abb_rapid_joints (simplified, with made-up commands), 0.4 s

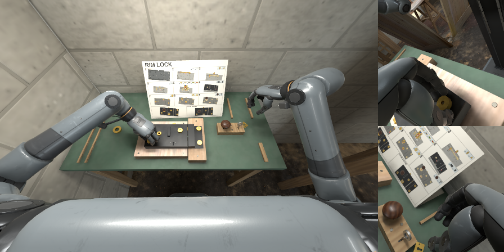R joints 1 41 8 134 52 -90 2, 482 -294 1038, 0 0 -100, 90 44 0, 28, tips 17 25 124, 26 69 125, 6 70 124, -13 41 67. L joints 16 63 -26 123 101 -83 -69, 389 181 929, -3 -3 -100, 43 90 -4, 24, tips 18 -27 123, 25 -68 125, 6 -67 125, -13 -42 59. Torso joints 713. Base. Camera 121 -1 1454, 55 -1 -84, -1 -100 0
T_ROB_R: MoveAbsJ [1.4,40.5,7.6,133.8,51.8,-90.2,2.0], v10, fine, tool0;
T_ROB_R: g_MoveTo 28.1;
T_ROB_R: Set_thumb [16.9,24.7,123.9];
T_ROB_R: Set_index [25.5,69.0,125.0];
T_ROB_R: Set_middle [5.6,69.5,124.5];
T_ROB_R: Set_ring [-13.1,40.5,67.0];
T_ROB_L: MoveAbsJ [16.0,62.7,-25.8,123.2,100.9,-83.1,-69.4], v10, fine, tool0;
T_ROB_L: g_MoveTo 24.1;
T_ROB_L: Set_thumb [17.6,-26.6,122.8];
T_ROB_L: Set_index [25.4,-67.6,124.6];
T_ROB_L: Set_middle [5.6,-66.8,124.6];
T_ROB_L: Set_ring [-13.4,-41.8,58.6];
Set_torso [712.6];
Set_base [0.0,0.0,0.0];

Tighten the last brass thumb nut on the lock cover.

T_ROB_R: MoveAbsJ [1.5,40.6,7.5,133.6,51.8,-90.1,1.9], v10, fine, tool0;
T_ROB_R: g_MoveTo 28.2;
T_ROB_R: Set_thumb [16.8,24.8,124.0];
T_ROB_R: Set_index [25.6,68.9,125.0];
T_ROB_R: Set_middle [5.6,69.7,124.5];
T_ROB_R: Set_ring [-13.4,40.5,67.1];
T_ROB_L: MoveAbsJ [8.5,65.9,-21.6,128.6,96.2,-72.6,-57.1], v80, fine, tool0;
T_ROB_L: g_MoveTo 24.2;
T_ROB_L: Set_thumb [17.0,-26.5,123.1];
T_ROB_L: Set_index [25.2,-68.1,124.9];
T_ROB_L: Set_middle [5.6,-66.2,124.5];
T_ROB_L: Set_ring [-13.3,-40.5,66.4];
Set_base [-0.1,0.0,0.0];
